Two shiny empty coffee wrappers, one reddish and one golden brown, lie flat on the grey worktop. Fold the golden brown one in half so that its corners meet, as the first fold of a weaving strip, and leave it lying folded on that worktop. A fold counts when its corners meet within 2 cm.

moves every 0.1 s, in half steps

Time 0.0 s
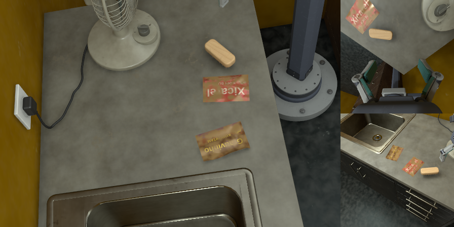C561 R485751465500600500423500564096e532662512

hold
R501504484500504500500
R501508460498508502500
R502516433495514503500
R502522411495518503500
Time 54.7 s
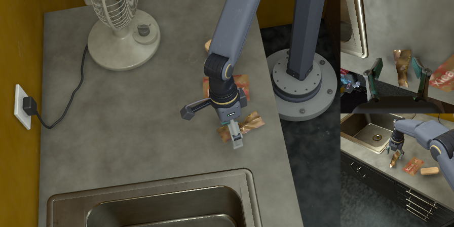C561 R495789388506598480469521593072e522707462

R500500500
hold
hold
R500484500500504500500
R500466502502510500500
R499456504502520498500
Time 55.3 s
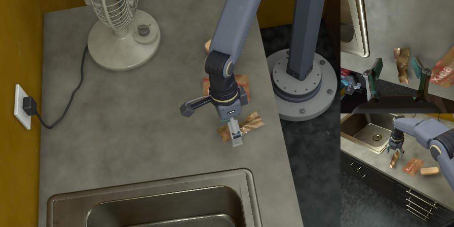C561 R495785388506598481473520594072e523705462

R499454506505534497460
R497464506507554495460
R499476504509570496460
R499488506511580494500
R499496508511582494500
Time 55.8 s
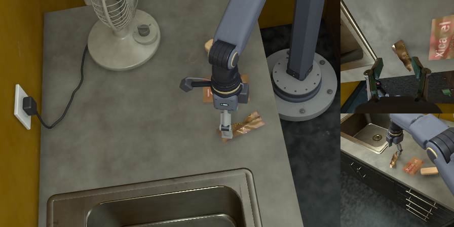C561 R494777390500599486528513595068e528703462

R498496510511582494462
R498494510511584494500
R498496512511582494500
R499502514511578496500
R500504510509560497500
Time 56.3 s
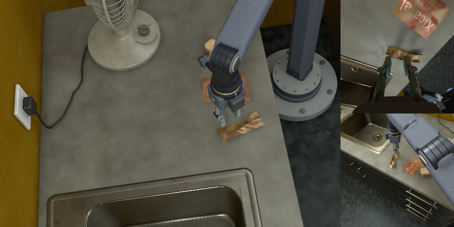C561 R494776393499600497588502547030e530707459

R501506504505538497500
R500504502502518498500
hold
hold
hold
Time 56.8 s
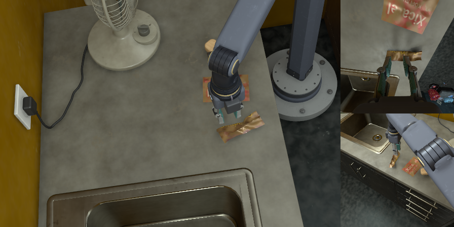C561 R494777394500600500595500531030e530709458

R494512497500488500500
R487526494500480500500
R491532492500486500500
R499530494
R503528496
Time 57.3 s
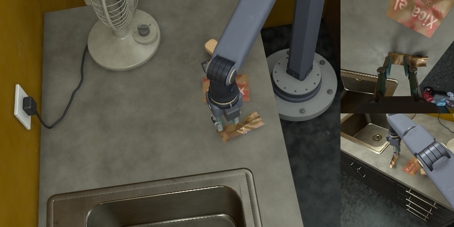C561 R492784392500600500591500540030e528714457

R500528498
R501526496
R503524496
R503518496
R501512496500500500492
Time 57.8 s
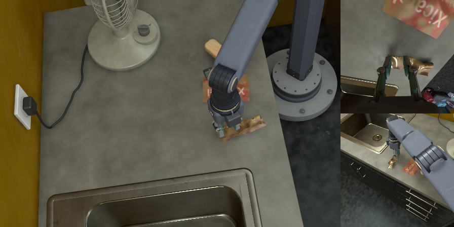C561 R493790391500600500591500540030e528718456

R500506500
R500504502
hold
hold
R500504502500500500494
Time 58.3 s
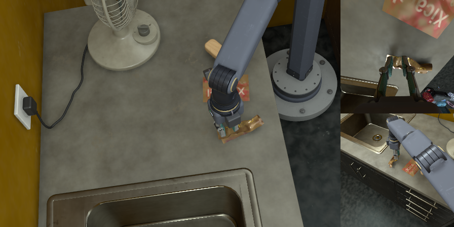C561 R493790391500600500591500540021e527718456

hold
hold
hold
R500500500500500500505
R500494498
R500492498500500500509
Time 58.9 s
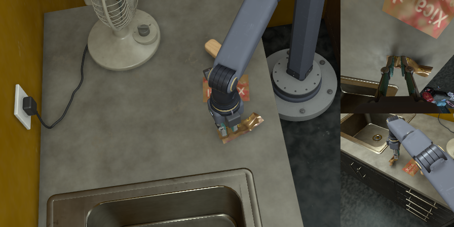C561 R493790391500600500591500540016e527718456

hold
hold
R500498500
R502486502
R508462503
